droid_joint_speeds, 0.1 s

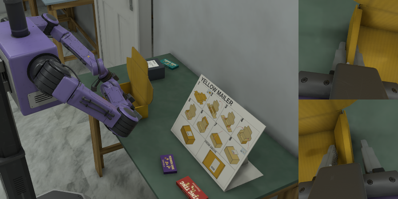R joints 45 31 96 105 -137 -96 118, 483 -75 36, 56 -9 -83, -15 -99 0, 50. L joints 70 45 71 105 -133 -59 95, 516 150 25, 51 -9 -86, -16 -99 1, 13. Torso joints 788. Base. Camera -231 -1333 1091, 44 70 -56, 84 -54 -1

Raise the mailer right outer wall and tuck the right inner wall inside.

[0.01, 0.00, 0.00, 0.00, 0.01, 0.00, 0.00, 0.47, 0.00, 0.00, 0.00, 0.00, 0.00, 0.00, 0.00, 0.94, 0.000, 0.000, 0.000, 0.00]
